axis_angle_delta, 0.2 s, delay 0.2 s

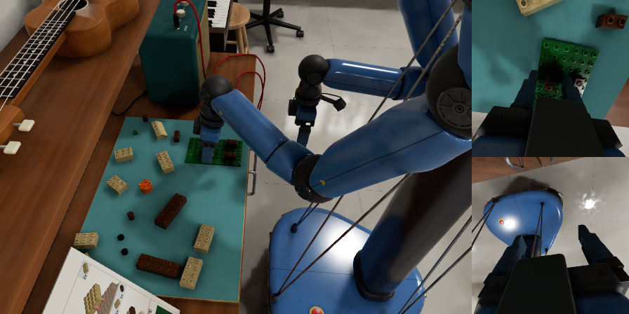R 191 -216 741, 0 0 -100, 0 -100 0, 94. L 454 -121 737, 14 0 -99, 0 -100 0, 45. Base. Camera 331 558 1510, 4 -65 -76, -100 -8 1

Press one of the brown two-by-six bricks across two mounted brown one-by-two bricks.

right position: 0.0 0.0 0.0
left position: 0.4 1.5 3.2; rotation: 0.35 0.64 -0.69 0.8
base: 0.0 0.0 0.0
